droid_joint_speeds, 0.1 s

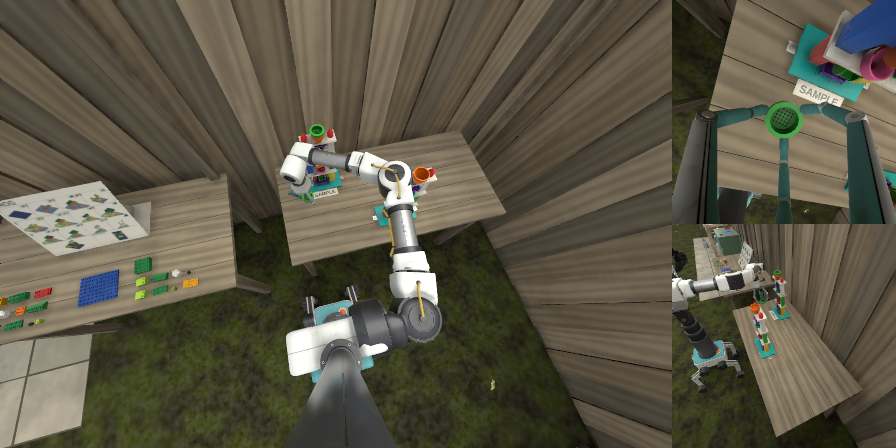R joints 99 16 -104 72 -93 78 -25, 641 -2 121, 14 -9 -99, -14 -99 7, 53, tips 0 -32 199, 29 17 199, -29 17 199. Torso joints 287. Base. Camera 111 -16 1085, 35 -8 -93, -23 -97 0

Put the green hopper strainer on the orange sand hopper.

[0.26, 0.45, 0.08, 0.45, 0.10, 0.20, -0.05, 0.78, 0.000, 0.000, 0.000, 0.000, 0.000, 0.000, 0.000, 0.000, 0.000, 0.000, 0.000, 0.000, 0.00]
